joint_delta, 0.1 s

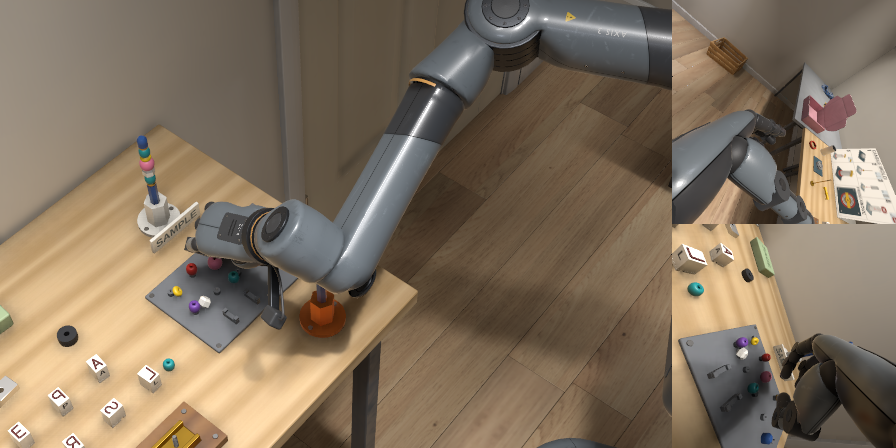R joints 90 24 -99 83 47 -85 81, 656 -5 61, 8 -48 -87, 99 -2 10, 8, tips 17 30 108, 25 64 109, 6 44 75, -13 40 66. L joints -34 27 98 137 -97 88 -85, 245 504 343, 95 -18 -27, -7 -92 39, 96, tips 17 13 122, 29 -106 123, 6 -107 125, -18 -107 121. Torso joints 532. Base. Camera 293 724 1099, 19 -61 -77, -96 -30 0

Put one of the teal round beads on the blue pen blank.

R493438470430497468491501t500500500i500499500m500500500r500500500 L500499501500501500500500
